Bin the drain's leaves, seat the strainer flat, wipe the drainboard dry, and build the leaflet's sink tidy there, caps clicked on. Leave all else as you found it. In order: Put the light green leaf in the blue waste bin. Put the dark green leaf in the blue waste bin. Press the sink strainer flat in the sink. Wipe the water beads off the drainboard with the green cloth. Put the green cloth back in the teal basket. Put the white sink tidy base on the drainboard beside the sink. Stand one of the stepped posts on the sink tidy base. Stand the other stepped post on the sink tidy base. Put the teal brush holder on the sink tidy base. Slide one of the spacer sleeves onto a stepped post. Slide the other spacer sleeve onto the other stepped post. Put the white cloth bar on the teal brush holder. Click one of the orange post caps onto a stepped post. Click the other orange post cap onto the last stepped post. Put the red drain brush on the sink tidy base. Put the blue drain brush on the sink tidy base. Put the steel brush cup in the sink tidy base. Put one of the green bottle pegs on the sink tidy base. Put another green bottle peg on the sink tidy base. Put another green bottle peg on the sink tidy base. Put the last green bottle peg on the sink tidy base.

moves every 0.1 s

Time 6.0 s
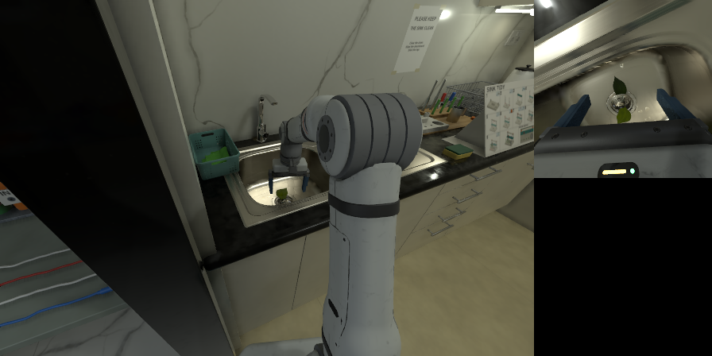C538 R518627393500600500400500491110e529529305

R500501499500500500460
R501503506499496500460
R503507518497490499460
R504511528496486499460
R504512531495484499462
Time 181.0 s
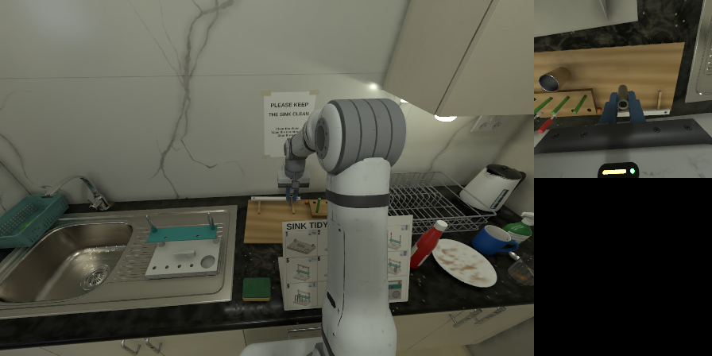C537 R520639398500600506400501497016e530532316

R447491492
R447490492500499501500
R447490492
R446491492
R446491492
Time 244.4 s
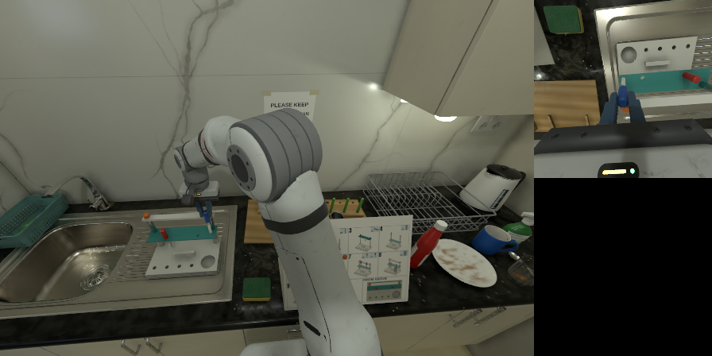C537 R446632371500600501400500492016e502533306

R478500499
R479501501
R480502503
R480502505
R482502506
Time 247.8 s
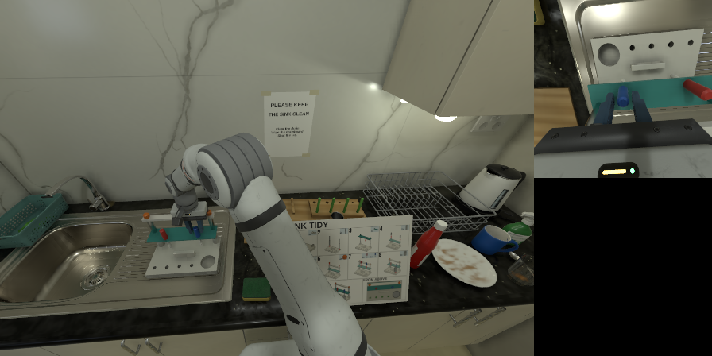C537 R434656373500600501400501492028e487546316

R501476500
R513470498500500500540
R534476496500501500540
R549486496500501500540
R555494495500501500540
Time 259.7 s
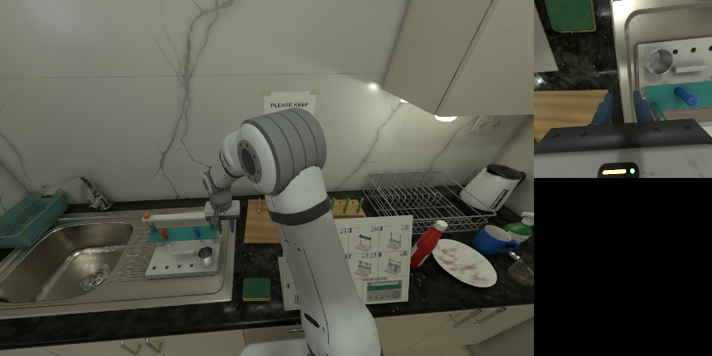C537 R465652371500600500400500493030e505534311

R548501525
R547501526501501499500
R547502526
R548502525500501500500
R548501525500501500500
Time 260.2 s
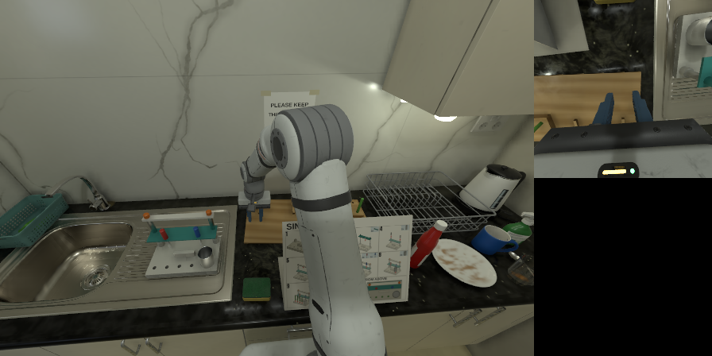C537 R491653385499600500400499495030e516535318

R547501526500501499500
R547501526500501499500
R547502525
R548502525
R548501525501501499500
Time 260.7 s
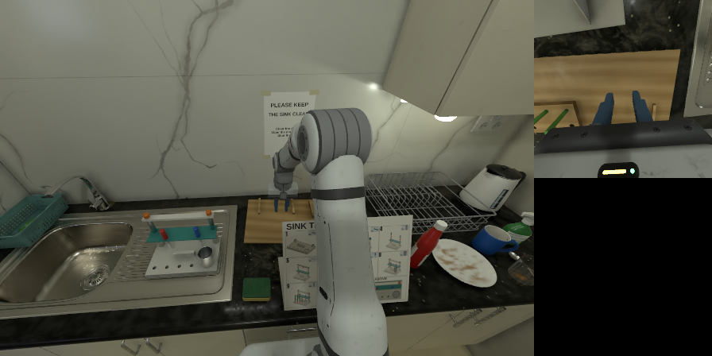C537 R516654399499600500400499496030e527538326

R547501525
R547502525500501500500
R547502525500501500500
R547501526
R547501525500501499500
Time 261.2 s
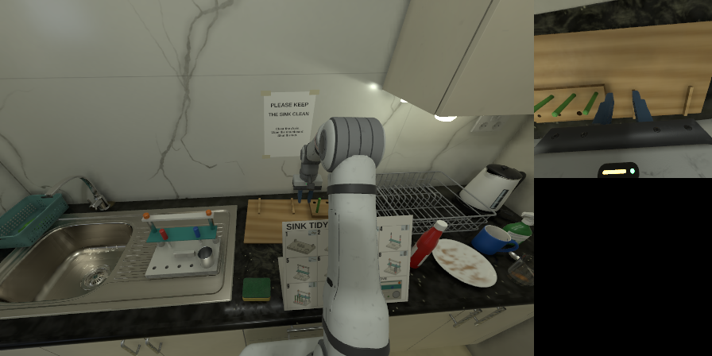C537 R542655413499600500400499498030e538545335

R545501524
R537501520
R527500514
R514499507
hold
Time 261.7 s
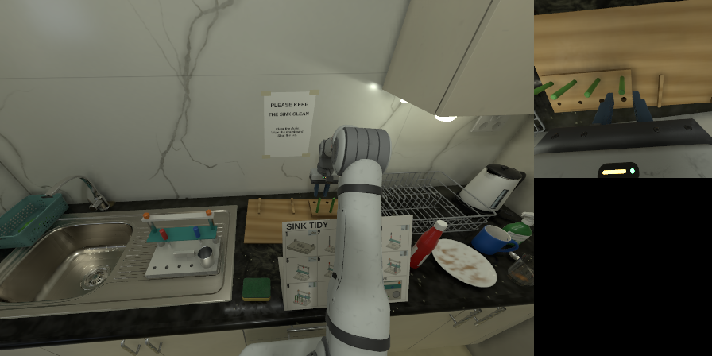C537 R559655422500600500400500499030e546553341

hold
R500500500
R500502500
R501514500
R501526499
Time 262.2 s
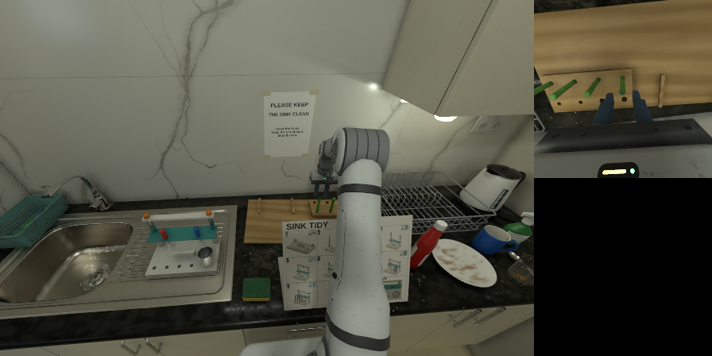C537 R559657423500600500400500499030e546554342

R501530499500501500500
R500525499
R499513499
R500504500
hold
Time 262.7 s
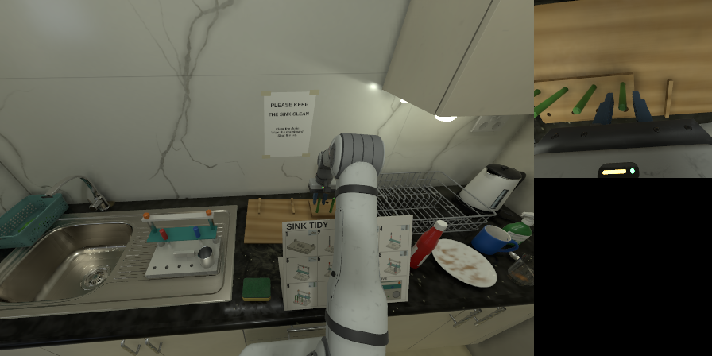C537 R559668422500600500400500500030e547558345

R500499500500500500470
hold
hold
hold
hold
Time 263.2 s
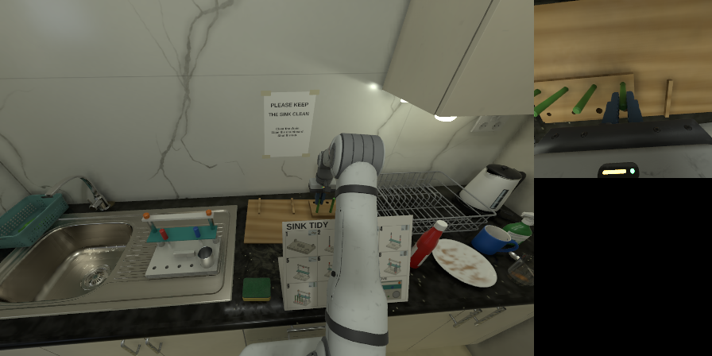C537 R559668422500600500400500500011e547558345

hold
hold
hold
R500484500
R500467499
R497454497
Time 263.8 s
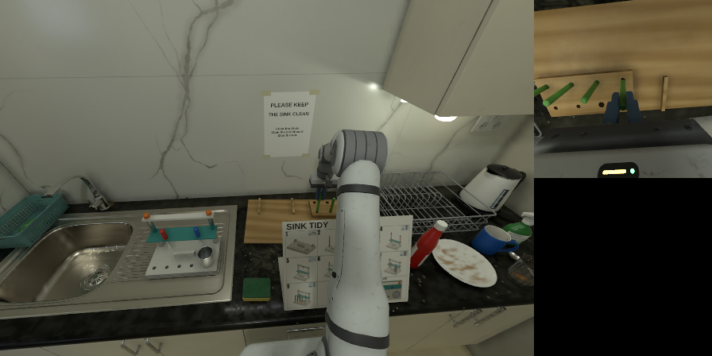C537 R559658422500600500400500500011e546555343

R492451494
R480459486500499500500
R467472476
R458486470
R455496468
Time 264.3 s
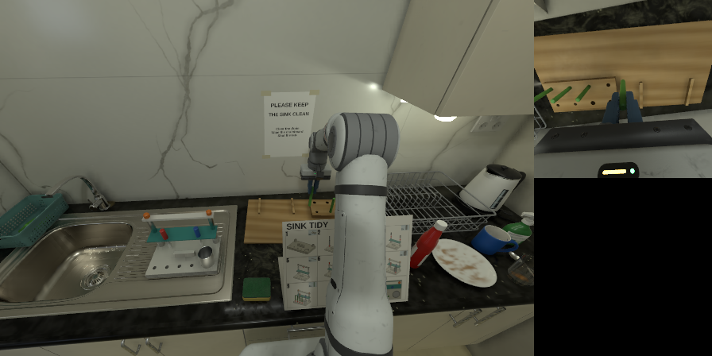C537 R544643411501600501400501499011e540541330

R454500468499499501500
R454500468
R454500468
R454501468500499500500
R453501469
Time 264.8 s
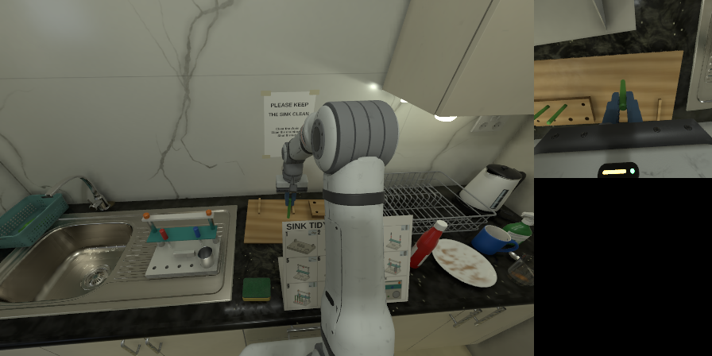C537 R519643394501600501400501497011e529533318

R453500470
R452500471
R451500473500499501500
R450500474
R450500476
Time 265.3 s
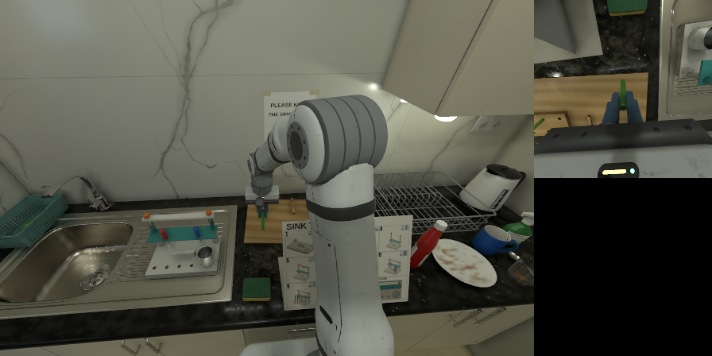C537 R493643379500600501400500496011e520529309

R449500478500499501500
R448501479
R447501481
R447500483
R446500484499499500500
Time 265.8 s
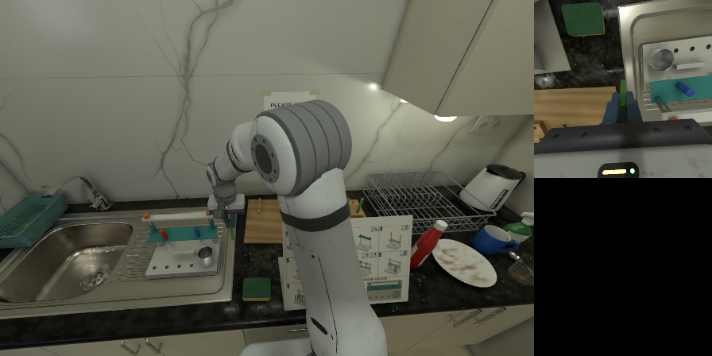C537 R465644368500600501400500495011e509530305

R446500485
R445501487500499501500
R445501489
R445500490500499501500
R445500491
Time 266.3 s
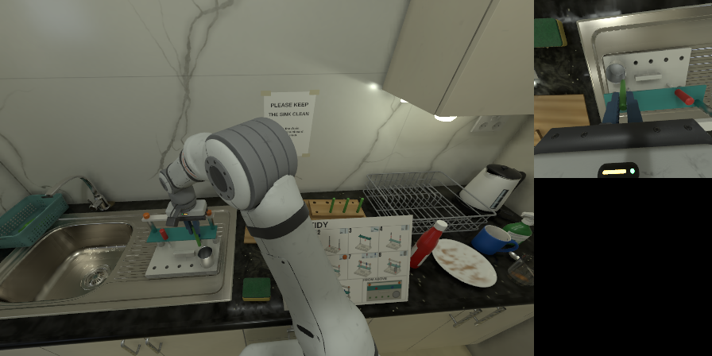C537 R435644361500600501400500494011e494536306

R445500490
R445501490
R445502490500499501500
R446504490
R450513490
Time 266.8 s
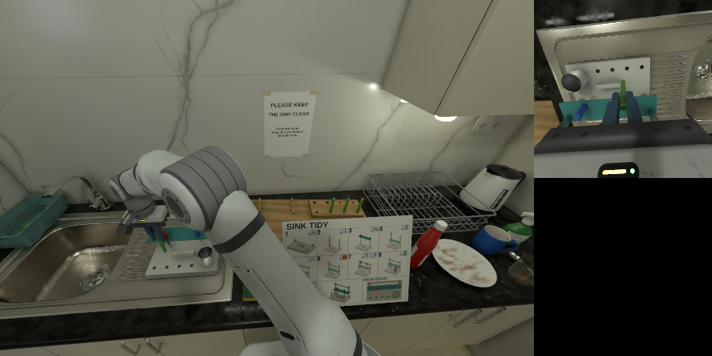C537 R406645356500600500400500493011e478547307

R457524489
R469528491
R481525494
R492515497
R498505499500499500500
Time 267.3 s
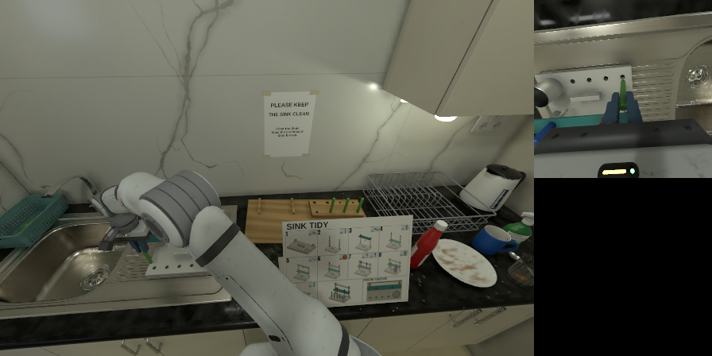C537 R394657352500600501400500493011e466559308

hold
R501499500500500500500
R500501500
R500509500
R501517500
R501518500
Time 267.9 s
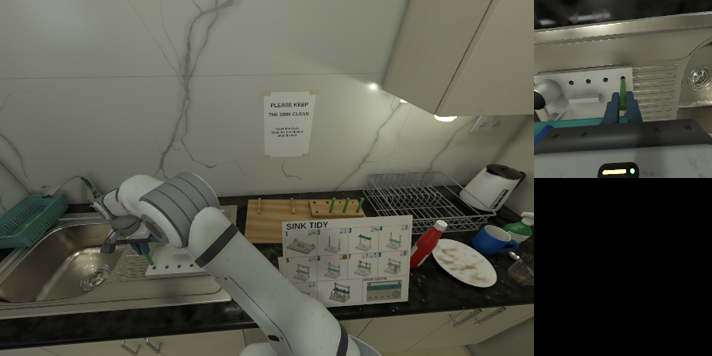C537 R394661352500600500400500492011e465560308

R500515500
R500512500
R500511500
R500513500
R500515500
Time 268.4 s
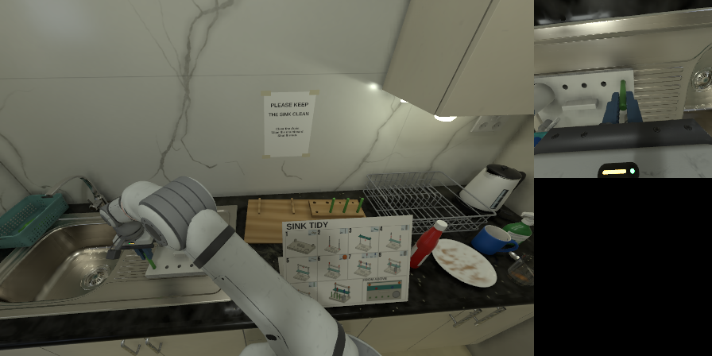C537 R394668352500600500400500492011e463563310

R500510500
hold
hold
R501501500500500499512
R500500500
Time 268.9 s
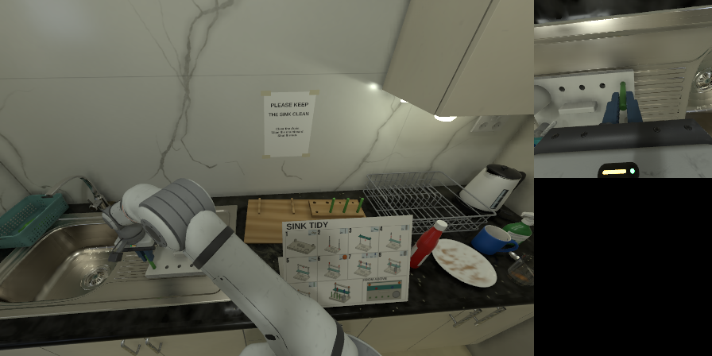C537 R394670352500600500400500492011e463564310

hold
hold
hold
hold
hold
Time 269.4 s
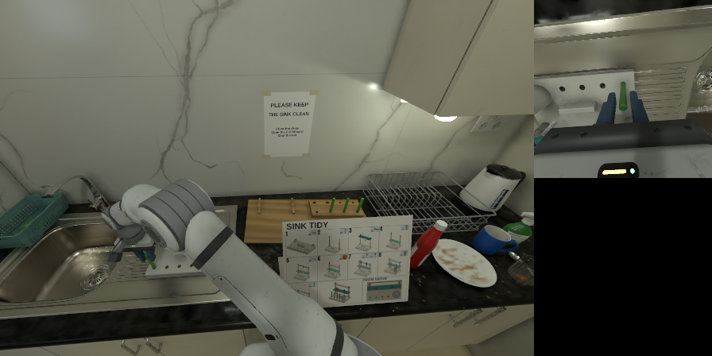C537 R394670352500600500400500492023e462565310

hold
R501485500
R502469500500500500507
R508458502
R516456504
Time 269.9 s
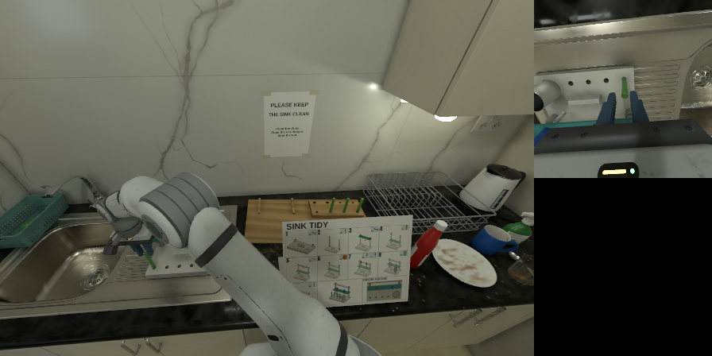C537 R395659353500600501400500492024e466559308

R531468508
R545483512499501500500
R552494514
R553497514
R552499514
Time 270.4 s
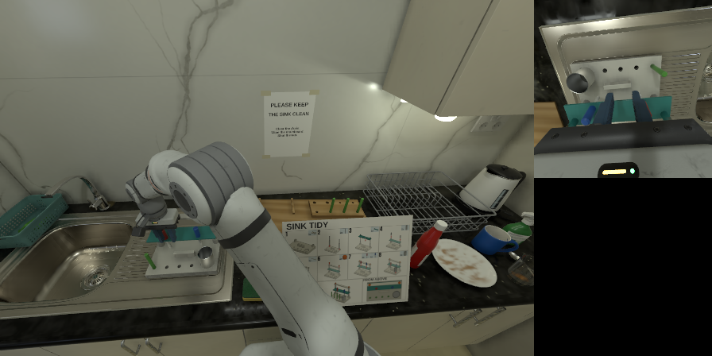C537 R418650359500600500400500493030e482545308

R552499514
R553499514500501500500
R553499514
R553499514501501499500
R552499515
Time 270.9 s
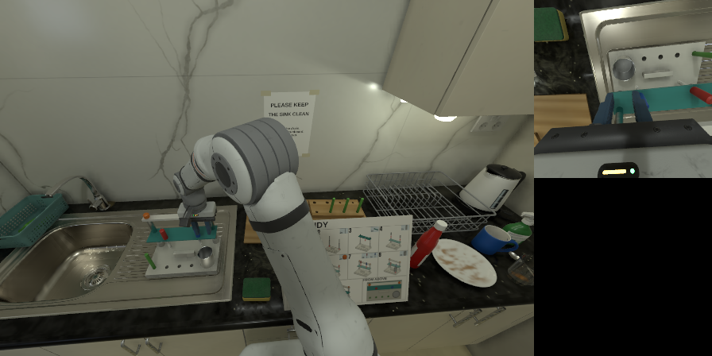C537 R446649367499600500400499494030e497537309

R552499515
R552499516
R552499517500501500500
R551499518
R551499518500501499500
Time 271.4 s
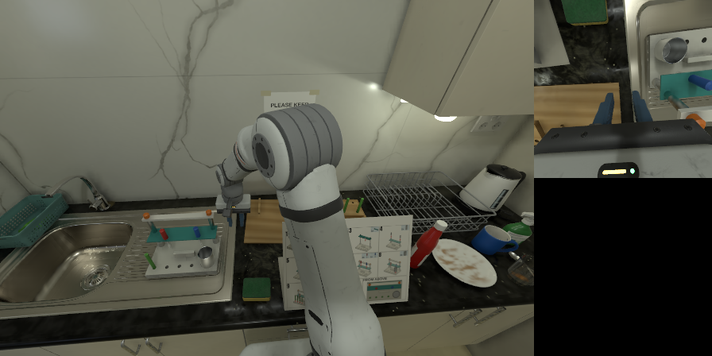C537 R474649376499600500400499495030e510533311

R551499519
R551499520
R550499520
R550499521500501499500
R550499521
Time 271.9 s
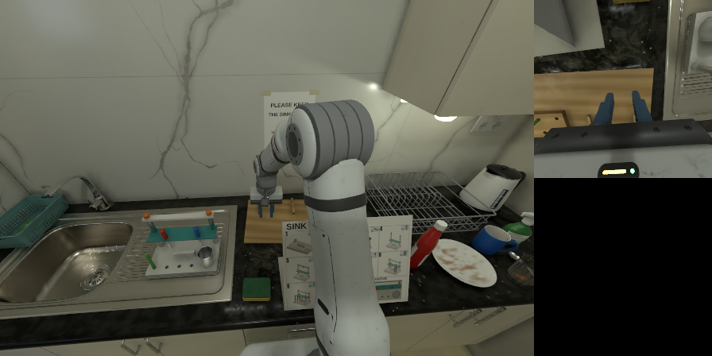C537 R501649387500600500400500496030e521532316

R550499522500501500500
R549499523
R549499523
R548499524500501499500
R549499524
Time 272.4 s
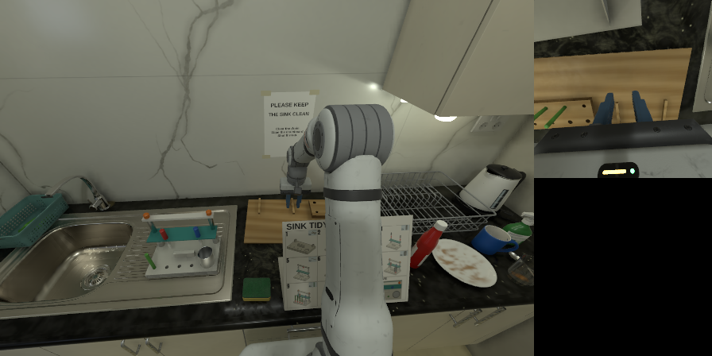C537 R528648399499600500400499497030e532536323

R549499524
R548499524
R548499524501501499500
R549500524
R549501524
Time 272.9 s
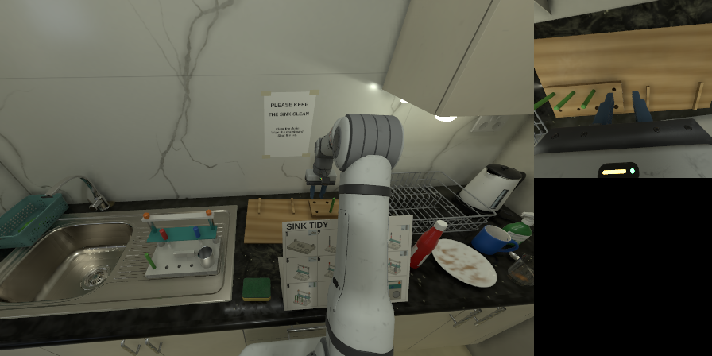C537 R554648413500600500400500499030e543543332

R547506523
R544511521500501500500
R535516516
R524517510
R511511504
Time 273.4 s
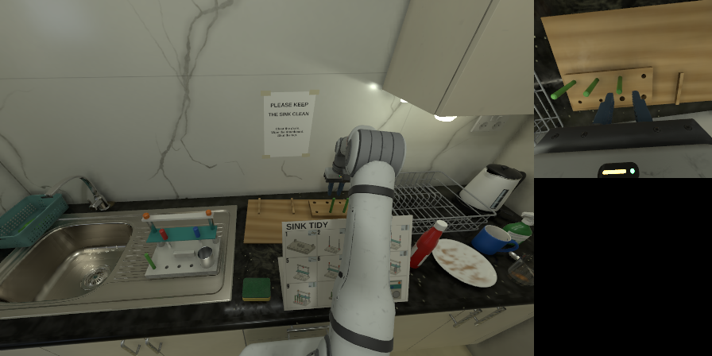C537 R574654422499600500400499499030e554554341

hold
hold
hold
R500508500
R501517499
